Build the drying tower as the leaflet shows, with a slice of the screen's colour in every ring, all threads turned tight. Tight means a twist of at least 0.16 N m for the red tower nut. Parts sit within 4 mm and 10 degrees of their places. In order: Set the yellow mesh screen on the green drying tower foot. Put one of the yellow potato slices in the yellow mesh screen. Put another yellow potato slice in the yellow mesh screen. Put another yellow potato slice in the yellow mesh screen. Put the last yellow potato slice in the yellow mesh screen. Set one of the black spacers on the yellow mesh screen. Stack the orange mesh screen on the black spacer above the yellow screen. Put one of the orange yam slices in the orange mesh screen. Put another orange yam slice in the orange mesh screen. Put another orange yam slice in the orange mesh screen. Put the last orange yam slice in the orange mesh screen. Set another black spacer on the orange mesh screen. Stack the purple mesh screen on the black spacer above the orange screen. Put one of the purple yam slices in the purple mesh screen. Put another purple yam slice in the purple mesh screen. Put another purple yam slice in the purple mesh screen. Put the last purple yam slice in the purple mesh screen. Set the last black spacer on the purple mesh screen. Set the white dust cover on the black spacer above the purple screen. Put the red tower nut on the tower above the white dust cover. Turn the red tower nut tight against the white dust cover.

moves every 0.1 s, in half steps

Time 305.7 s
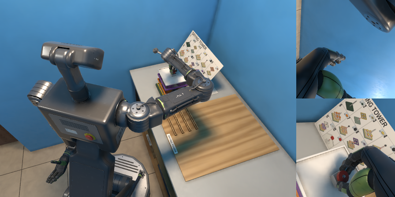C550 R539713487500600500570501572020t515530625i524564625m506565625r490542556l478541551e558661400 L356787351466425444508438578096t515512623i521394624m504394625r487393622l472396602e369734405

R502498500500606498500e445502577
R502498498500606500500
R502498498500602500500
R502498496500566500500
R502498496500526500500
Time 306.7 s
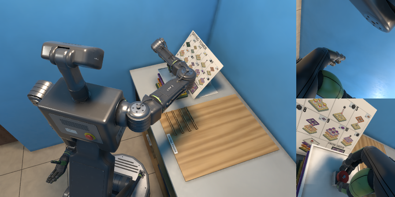C550 R538713487500600500600500493021t514528625i524564625m506565626r490543556l478541551e543663418 L356787351466425444508438578096t515512623i521394624m504394625r487393622l472396602e369734405

R502498496500482502500t500497500i500504500m500504500r500499500
R502498498500454502500t500495500i500506500m500506500r500499502l500499501e531488471
R500498500500426500500t500496499i500504500m500503500r500500504l500499503
R500498498500412500500t500498499r500499503l501497504
R498500498500410502500t500501499r500499506l501499505
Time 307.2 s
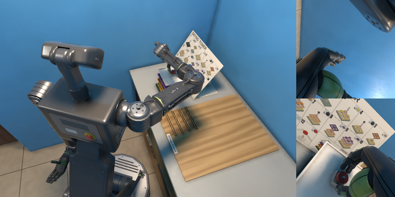C550 R539713487500600500591500541032t515523624i524569625m506570626r490541559l478540554e552662408 L356787351466425444508438578096t515512623i521394624m504394625r487393622l472396602e369734405

R498498498500410502500e546494434
R498498500500410502500t500501500r500500504l500500502
R498496500500410502500l500500502
R498498498500410502500r500500502
R498498498502412502500l500500502e517500463
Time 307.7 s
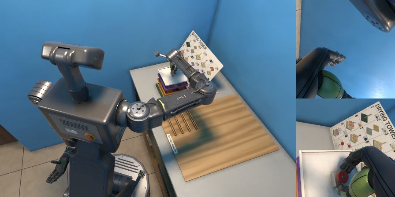C550 R539713487500600499530501595031t515524624i524569625m506570626r490540565l479539558e562661393 L356786351466425444508438578096t515512623i521394624m504394625r487393622l472396602e369734405

R498496500502418502500
R498494502502446502500
R498496500502478500500
hold
hold
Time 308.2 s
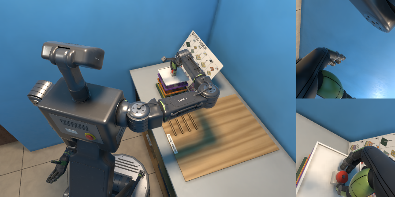C550 R539713487500600500490500600031t515524624i524569625m506570626r490540566l478539559e563662390 L356786351466425444508438578096t515512623i521394624m504394625r487393622l472396602e369734405

R498498498t500503500i500497500m500496499
Rt500504500i500496500m500494499
Rt500504500i500496500
R498498498500502500500t500501500i500496500m500496500
R498498500500506500500t500499500i500496500m500501500
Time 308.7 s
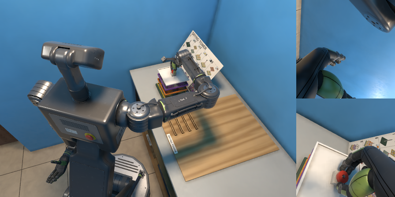C550 R539713487500600500491500600023t515526624i524565625m506564625r490540566l478539559e563662390 L356786351466425444508438578096t515512623i521394624m504394625r487393622l472396602e369734405

R498498500500514500500i500495500
R498498498500536500500t501507498i499498499m500497499
R498498496498558500500t501516496i498494498m500492498r500500497l501501498
R500498498500568498500t501514497i498495498m500493498
R500498498500572498500t501514496i499492497m500492497r500500497l501500497e487492529
